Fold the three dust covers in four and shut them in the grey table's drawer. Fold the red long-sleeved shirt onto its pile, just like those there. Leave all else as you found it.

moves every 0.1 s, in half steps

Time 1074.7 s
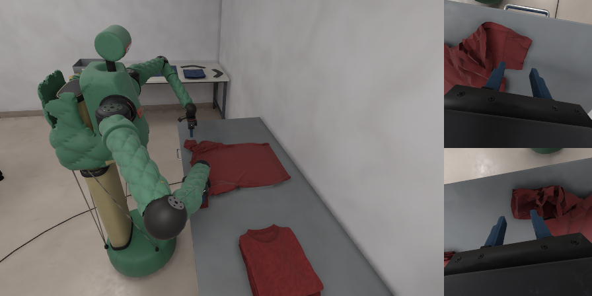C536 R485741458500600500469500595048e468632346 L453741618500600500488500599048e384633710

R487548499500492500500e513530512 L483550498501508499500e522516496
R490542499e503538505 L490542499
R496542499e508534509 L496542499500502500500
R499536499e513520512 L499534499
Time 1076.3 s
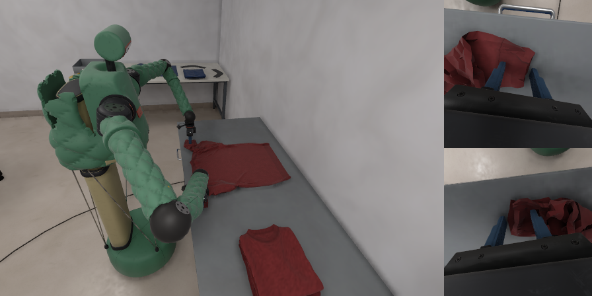C536 R484754459500600501465499594045e470639349 L451755618500600499492501600048e389637709

R495504506499500499490 L500502492
R495504506499502499490 L500502492501500501484
R495504506 L498502493
R495504506499500499493 L498502493501500501493
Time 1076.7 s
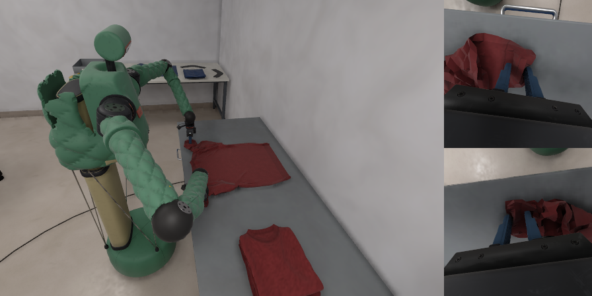C536 R483754460500600501466499594027e472640350 L451754616500600499492501600027e390638708

R496504507 L498502490
R495504506499500499494 L498502490501500499494
R495504506 L498502490
R495504506500500500495 L498502490500500500495
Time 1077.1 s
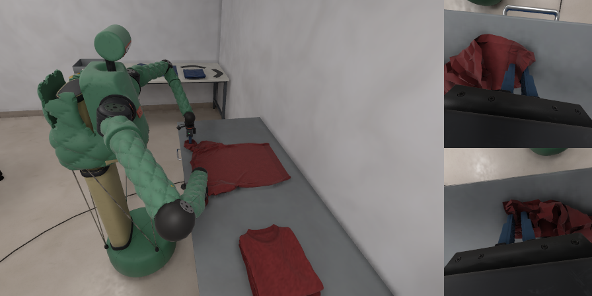C536 R483754462500600500466500594013e473641351 L451754615501600500492500600013e392638708

R495506506 L498502490
R495506506500500500495 L498502490500500500495
R496504504
R497504503 L497502495
